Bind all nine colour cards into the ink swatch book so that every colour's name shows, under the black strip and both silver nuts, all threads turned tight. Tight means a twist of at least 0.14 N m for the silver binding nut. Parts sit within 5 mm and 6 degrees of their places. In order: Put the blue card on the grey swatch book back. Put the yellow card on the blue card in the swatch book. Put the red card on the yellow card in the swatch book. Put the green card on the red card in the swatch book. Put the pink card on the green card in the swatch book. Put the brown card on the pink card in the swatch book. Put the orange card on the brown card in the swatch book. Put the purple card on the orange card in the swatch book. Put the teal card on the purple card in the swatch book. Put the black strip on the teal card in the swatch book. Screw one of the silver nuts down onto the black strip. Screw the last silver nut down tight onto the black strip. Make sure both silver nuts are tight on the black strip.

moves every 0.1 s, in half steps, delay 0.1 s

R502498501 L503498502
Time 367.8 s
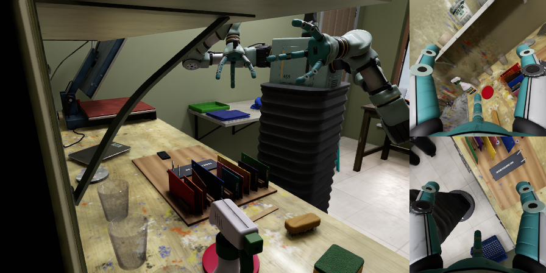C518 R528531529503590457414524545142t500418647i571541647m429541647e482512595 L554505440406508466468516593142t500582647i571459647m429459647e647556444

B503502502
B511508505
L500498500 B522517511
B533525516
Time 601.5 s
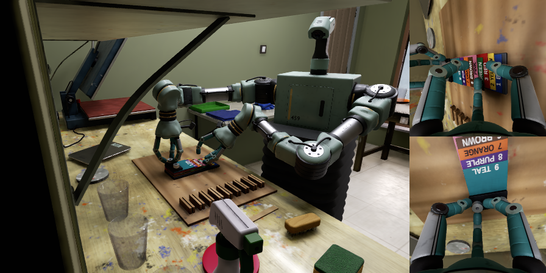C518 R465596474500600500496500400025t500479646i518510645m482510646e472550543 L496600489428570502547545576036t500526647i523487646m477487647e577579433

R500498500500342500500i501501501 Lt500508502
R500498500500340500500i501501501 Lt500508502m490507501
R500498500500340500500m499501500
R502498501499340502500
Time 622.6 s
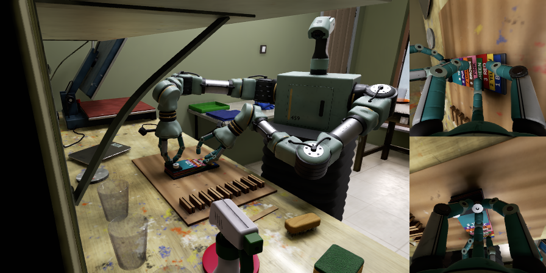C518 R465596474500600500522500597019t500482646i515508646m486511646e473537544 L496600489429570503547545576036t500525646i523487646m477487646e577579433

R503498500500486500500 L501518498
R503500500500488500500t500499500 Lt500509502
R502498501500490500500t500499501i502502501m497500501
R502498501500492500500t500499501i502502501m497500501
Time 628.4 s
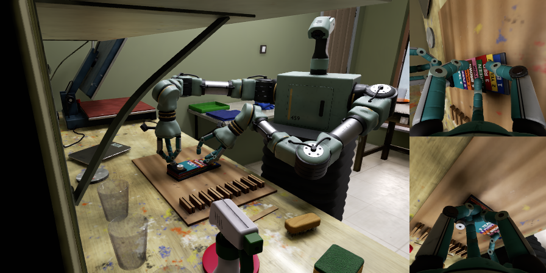C518 R464596474499600499566501575004t500499640i489504634m489486641e472539544 L497600489429570502547545576035t500525646i523487646m477488646e577579433

R509492502t500481506i525510511m492519505
R510486503t500481506i521509507m490520506 Lm489500504
R510480503t500488502i514501502m489522506 Lt500510503
R508482503t500496500m487519506
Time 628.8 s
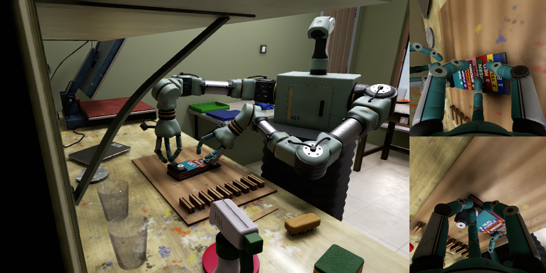C518 R464594474500600499566500575020t500479647i513514646m486498643e472538544 L497600489429570502547545576035t500526646i523487646m478489646e576579433

R503486502m490515503 L498516499m488498504
R500488500m499507501
Ri501500500m504501500 L498518499m487498504
hold
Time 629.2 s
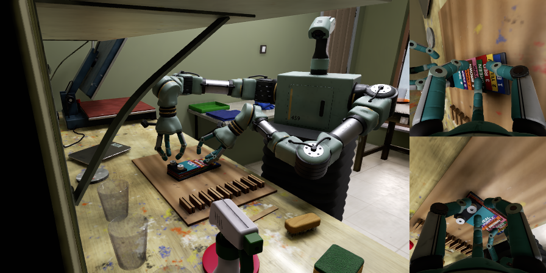C518 R465592474500600500566500575032t500478647i519511646m476514647e473537544 L497600489429570502547545576035t500526646i523487646m478489646e576579433

Rm503497500 Lm487497504
hold
Lm486496504
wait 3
Lt500510503m486495504
R501500498 Lt500510504m485495504
hold
Lm485495504
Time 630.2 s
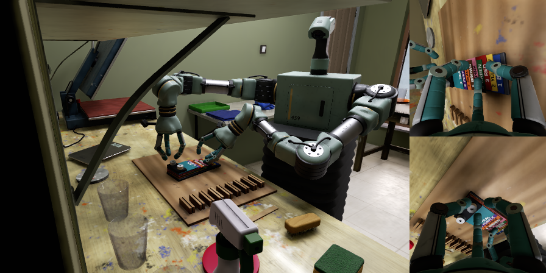C518 R465592474500600500566500575029t500478647i519511646m480511647e473537544 L497600489429570502547545576035t500525646i523487646m478488646e576579433

Lm485495504
hold
Lt500512503m484495504
R503498500
R511498488
R525500473
R538500456 Lt500513503
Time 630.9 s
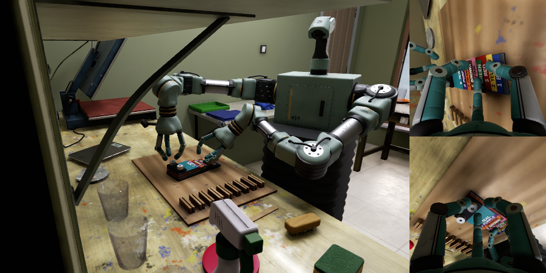C518 R466592474500600500566500575029t500478647i519511646m480511647e473537544 L497600489429570502547545576035t500524646i523487646m478487646e576579433

R547500443 Lm483494504
R548498441
R543498448
R532498464
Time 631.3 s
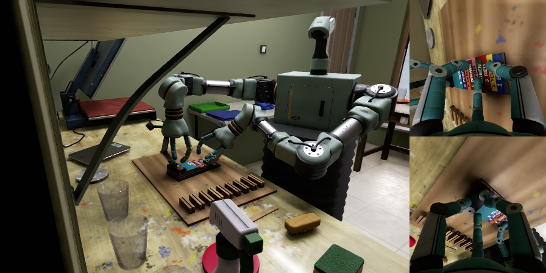C518 R472592465500600500566500575029t500478647i519511646m480511647e473537536 L497600489429570502547545576035t500525646i523487646m478487646e576579433

R520500480
Lt500513503m482494504
hold
R501498498
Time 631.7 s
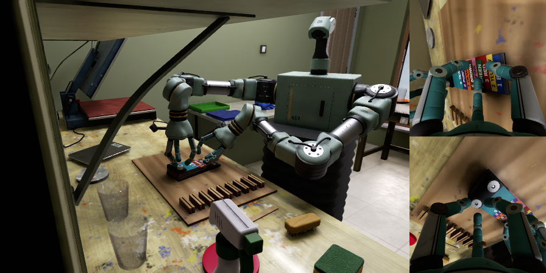C518 R476592462500600500566500575029t500478647i519511646m480511647e474537532 L496600489429570502547545576035t500525646i523487646m478487646e576579433

Lt500514503m482493504
R501498498
Lm482493504
R503502500 Lm482493504
R501514498 Lm482493504
R502522497
R502524497
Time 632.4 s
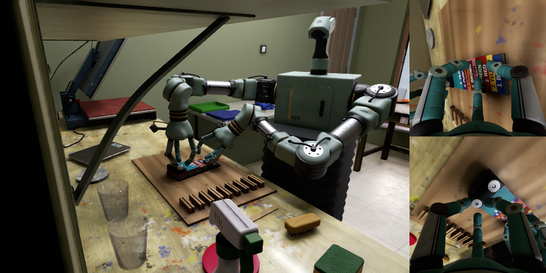C518 R476593461500600500566500575029t500478647i519511646m480511647e474537532 L496600490429570502547545576036t500526646i523487646m477487647e576579433

R501516498 Lt500512502
hold
hold
Lt500511503
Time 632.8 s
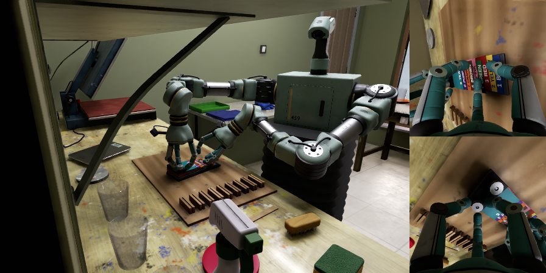C518 R476596461500600500566500575029t500478647i519511646m480511647e474539531 L496600490429570502547545576037t500527646i523487646m477487647e576579433

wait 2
Rt500507500i494497500m507496500 Lt500510504
R500500500t500506500i496498500m504498499
R500500500500502500500t500508497i490494496m511494495 Lt500510504
R502500501500504500500t500516491i480489487m522488486
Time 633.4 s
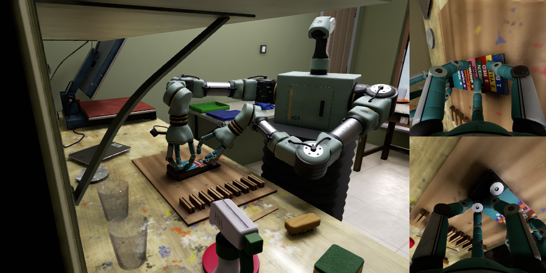C518 R476596461500600500566500575022t500481647i516509647m483509647e474539531 L497600490429570503547545576037t500526646i523487646m477486647e576579433

R502500501500510500500t500524485i471483478m530483477 L499518494t500510503m482495503
R502498501500514500500t500522487i474485481m524486483
R502498501500520500500t500522487i473485480m524487482
R502496501500522500500t500524485i469484476m526485480 Lm482496503
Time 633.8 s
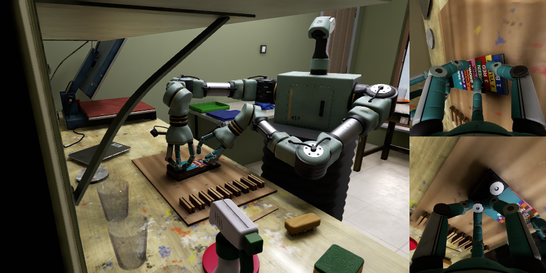C518 R475597461500600500569500572014t500483645i515507645m489506644e473540531 L497600490429570503547545576037t500526646i523487646m477486647e576579433

R502496501500520500500m525485480
R502496501501516498500m525484480
R503496502501512498500
R503496502500510500500 Lm482497503
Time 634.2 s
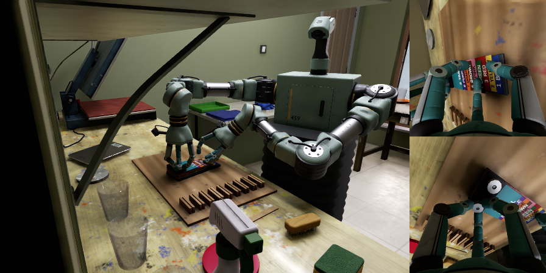C518 R475597461500600500576500565014t500484645i515506645m490507644e473540531 L497600490429570503547545576037t500526646i523487646m477486647e576579433

R503496502500510500500 Lt500510503
R503496502500510500500
R503496502500510500500i468487477m524482479 Lt500509503
R503496502500510500500 Lm483498503
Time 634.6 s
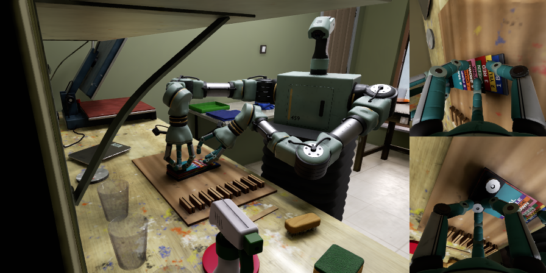C518 R475597461500600500579500561014t500484645i515506645m490508644e473540531 L497600490429570503547545576037t500526646i523487646m477486647e576579433

R503496502500510500500
R502496501501510498500
R503496500501508498500
R503496500501510498500 Lm483499503
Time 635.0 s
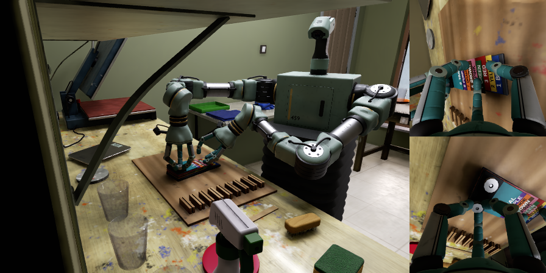C518 R475597461500600500582500557014t500483645i513508645m490508644e473541532 L497600490429570503547545576037t500526646i523487646m477486647e576579433

R502498501500514500500i475482479m523481479
R502498501500518500500
R502496501500516500500i477480480
Lm483500503
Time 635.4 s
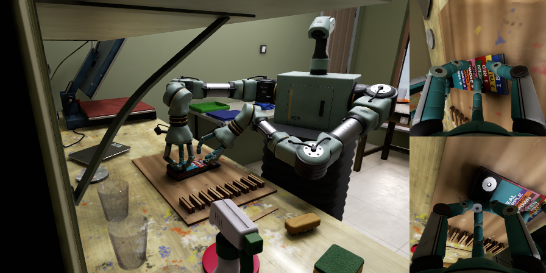C518 R475597461500600500586500551013t500483645i510510644m490507643e473541531 L497600490429570503547545576037t500526646i523487646m477486647e577579433

hold
Rm521481481
hold
Lm483501503
R502498501500498500500t500514493i487489491m512490491
R503498500500494500500t500501500i499500500m501500500
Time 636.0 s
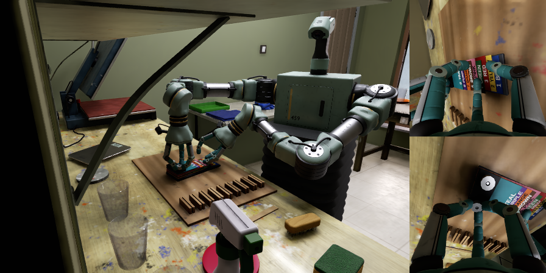C518 R475597461500600500587500548013t500482645i511509644m491507643e473541531 L496600490429570503547545576037t500526646i523487646m477486647e577579433

R503498500500490500500t500499500i501501500m499501500
R503498500500488500500t500498500i502501500m498501500 Lm484502503
R503498500500488500500 Lt500508503
R503498500500488500500
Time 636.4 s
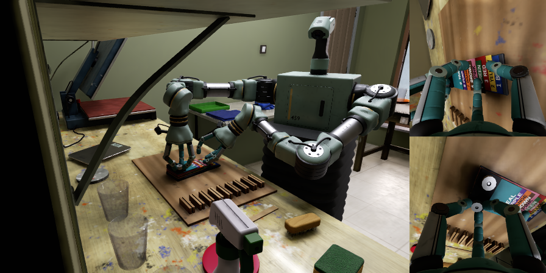C518 R476597461500600500585500553018t500479646i513510645m489508644e473541532 L496600490429570503547545576037t500526646i523487646m477486647e577579433

R502498501500490500500
R502498501502492501500
R500498500502494501500t500501499 Lm484503502
hold
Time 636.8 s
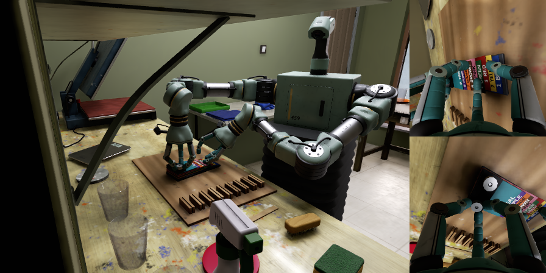C518 R476596461500600500582500557019t500479646i514510645m488508644e473541532 L497600490429570503547545576037t500526646i523487646m477486647e577579433

R501500498501496498500
hold
hold
R503498500500500500500 Lm484503502
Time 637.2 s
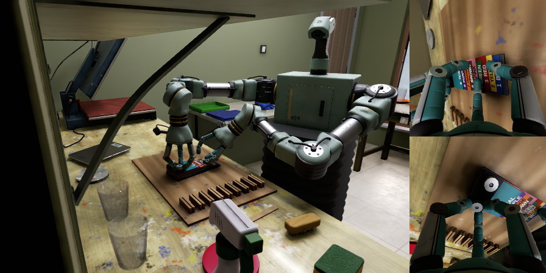C518 R476597461500600500581500559019t500479645i514510645m488508644e473540531 L496600490429570503547545576037t500526646i523487646m477486647e577579433

Lm485503503
hold
Rt500498501i501498502m498499503 Lm485504503
R500498500t500497501i496495502m499499503
R497498500i497497502
R497498500500502500500i502500500m503498500
R497500500500504500500t500505498i494496496m506496496
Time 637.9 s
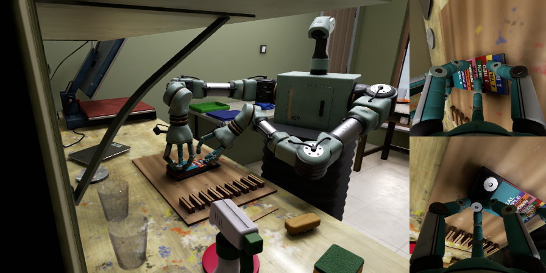C518 R476596461500600500581500559020t500476646i513509647m487508647e474540531 L496600490428570503547545576037t500526646i523487646m477486647e577579433

R498500499500510500500t500516493i481488487m519489487 L501518496
R498500499499514502500t500525487i470482477m529483477
R498498499499518502500t500525486i469481474m530482474 Lm485504502
R500496500499520502500i471481475
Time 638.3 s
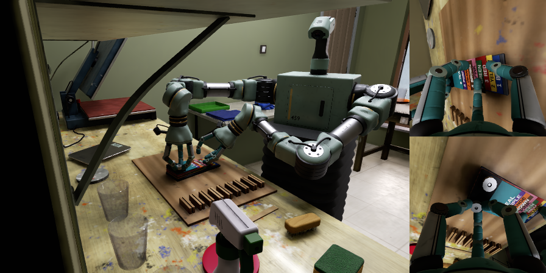C518 R475597461500600500584500555013t500481645i510508645m490506645e473541531 L496600489428570503547545576037t500526646i523487646m477486647e577579433

R500496500500522500500m529482475
R500496500500522500500
R500496500500522500500
R500496500500522500500
